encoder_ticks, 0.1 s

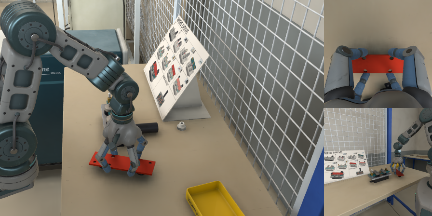R joints 75 -73 10 129 0 41 -94, 400 -169 36, 0 0 -100, -4 100 0, 80, tips 0 -50 156, 50 0 157, 0 50 157, -49 0 157. Torso joints 577. Base. Camera 24 -908 773, 48 69 -54, 84 -54 6
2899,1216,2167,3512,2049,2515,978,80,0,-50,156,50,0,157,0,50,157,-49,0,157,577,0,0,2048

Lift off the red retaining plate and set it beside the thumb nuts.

2898,1215,2179,3520,2051,2493,981,65,0,-27,150,14,1,145,-1,13,145,-12,1,144,578,0,0,2048
